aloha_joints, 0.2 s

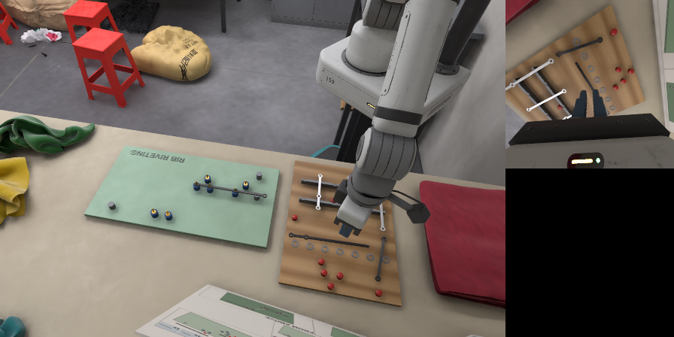R joints -34 40 104 0 36 -72, 506 297 75, 0 0 -100, 96 27 0, 11. Torso joints 525. Base. Camera 869 408 650, -42 -47 -77, -76 65 2
[-0.588, 0.701, 1.813, 0.000, 0.624, -1.252, 0.10, 0.525, 0.000, 0.000, 0.000]

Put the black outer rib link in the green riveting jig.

[-0.566, 0.730, 1.805, 0.000, 0.604, -1.531, 0.10, 0.525, 0.000, 0.000, 0.000]
